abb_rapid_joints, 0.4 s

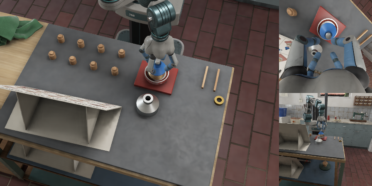R joints 39 -83 16 99 0 63 -31, 468 166 171, 2 2 -100, 26 97 2, 54, tips 0 -36 157, 36 0 158, 0 36 158, -36 0 157. Torso joints 567. Base. Camera 1201 278 1238, -48 -12 -87, -25 97 0
MoveAbsJ [38.7,-82.8,15.8,99.3,0.2,63.3,-31.2], vmax, fine, tool0;
g_MoveTo 53.8;
Set_thumb [0.0,-36.5,157.4];
Set_index [36.4,0.0,157.6];
Set_middle [0.0,36.3,157.5];
Set_ring [-36.0,0.0,157.4];
Set_torso [566.8];
Set_base [0.0,0.0,0.0];

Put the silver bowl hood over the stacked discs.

MoveAbsJ [36.0,-73.1,28.9,82.5,0.2,68.3,-55.9], vmax, fine, tool0;
g_MoveTo 53.9;
Set_thumb [0.0,-36.0,157.5];
Set_index [36.0,0.0,157.7];
Set_middle [0.0,36.6,157.6];
Set_ring [-36.4,0.0,157.5];
Set_torso [567.8];
Set_base [0.1,0.0,0.0];
